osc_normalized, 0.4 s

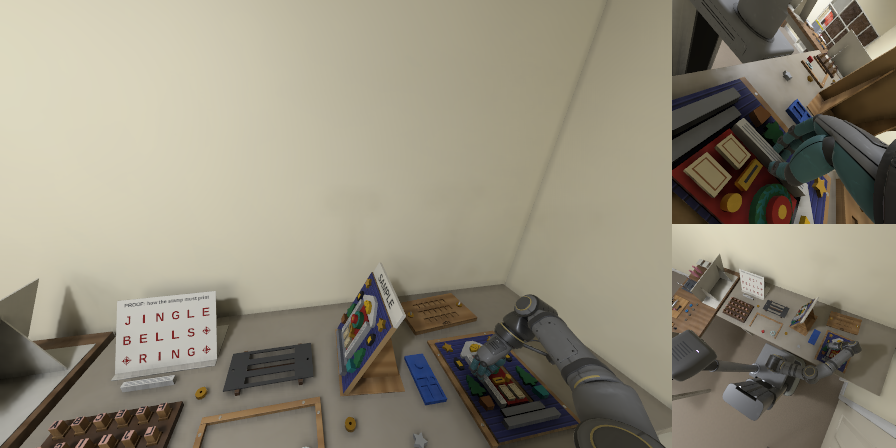R 355 -315 35, 3 -5 -100, -3 100 -5, 9, tips 13 29 104, 20 51 105, 6 50 105. Base. Camera 31 142 642, 91 -15 -39, -17 -99 0

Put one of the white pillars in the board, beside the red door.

[0.000, 0.000, 0.063, -0.033, 0.064, -0.001, 1.00, 0.000, 0.000, 0.000, 0.000, 0.000, 0.000, 0.000, 0.000, 0.000, 0.000, 0.000, 0.000]
